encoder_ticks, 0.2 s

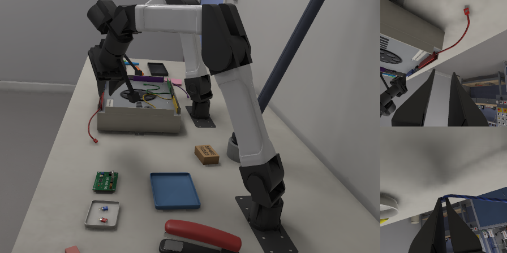R joints -48 20 105 22 75 -19, 378 -606 37, 55 -21 -81, 40 92 3, 8. L joints 47 28 69 45 76 -18, 389 -92 147, 22 -60 -77, 94 35 0, 26. Camera 403 918 489, -23 -89 -39, -97 20 10
1503,2271,3245,2303,2897,1826,8,2579,2372,2833,2561,2908,1846,26

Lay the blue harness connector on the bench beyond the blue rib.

1503,2272,3251,2302,2897,1825,3,2579,2372,2833,2561,2908,1846,26
